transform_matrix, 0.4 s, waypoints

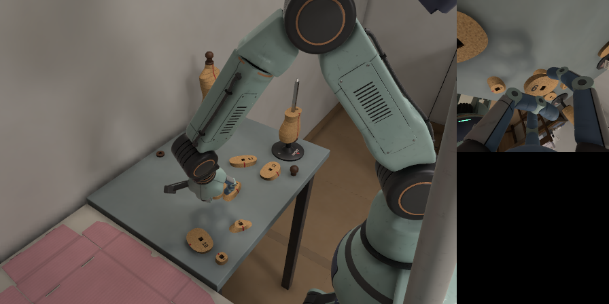R 396 45 899, 11 -45 -88, 20 -86 47, 50, tips 0 28 102, 31 16 148, -31 16 148. Base. Camera 37 634 1576, 37 -70 -61, -88 -48 1
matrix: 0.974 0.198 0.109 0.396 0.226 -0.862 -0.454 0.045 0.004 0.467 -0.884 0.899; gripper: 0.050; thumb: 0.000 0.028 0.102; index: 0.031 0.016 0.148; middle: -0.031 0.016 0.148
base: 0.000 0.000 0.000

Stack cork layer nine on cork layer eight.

matrix: 0.685 0.659 0.312 0.378 0.729 -0.622 -0.286 -0.029 0.006 0.423 -0.906 0.969; gripper: 0.035; index: 0.025 0.015 0.147; middle: -0.024 0.014 0.147
